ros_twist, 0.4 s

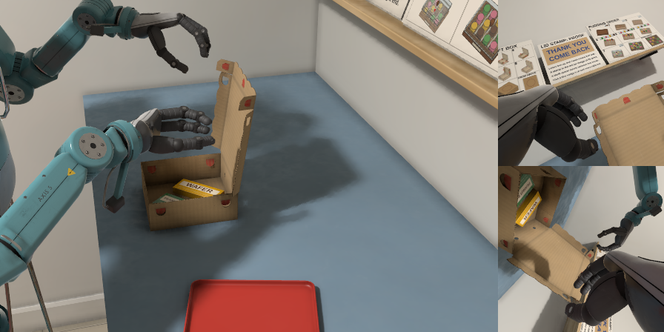R 475 -140 1012, 98 -4 -17, 6 99 11, 27, tips 15 26 124, 21 68 125, 4 68 125. L 510 118 1051, 50 -48 -72, -81 4 -58, 34, tips 15 -22 124, 21 -71 125, 4 -72 125. Base. Camera 291 -1071 1475, 24 84 -48, 96 -27 0

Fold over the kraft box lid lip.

right_twist: {linear: {x: 0.000, y: 0.000, z: 0.000}, angular: {x: 0.00, y: 0.00, z: 0.00}}
right_gripper: {position: 0.027}
right_thumb: {thumb_x: 0.000, thumb_y: 0.000, thumb_z: 0.000}
right_index: {index_x: 0.000, index_y: 0.000, index_z: 0.000}
right_middle: {middle_x: 0.000, middle_y: 0.000, middle_z: 0.000}
left_twist: {linear: {x: 0.035, y: -0.042, z: 0.061}, angular: {x: -0.28, y: 0.81, z: 0.18}}
left_gripper: {position: 0.034}
left_thumb: {thumb_x: 0.000, thumb_y: 0.000, thumb_z: 0.000}
left_index: {index_x: 0.000, index_y: 0.000, index_z: 0.000}
left_middle: {middle_x: 0.000, middle_y: 0.000, middle_z: 0.000}
cmd_vel: {linear: {x: 0.000, y: 0.000}, angular: {z: 0.000}}
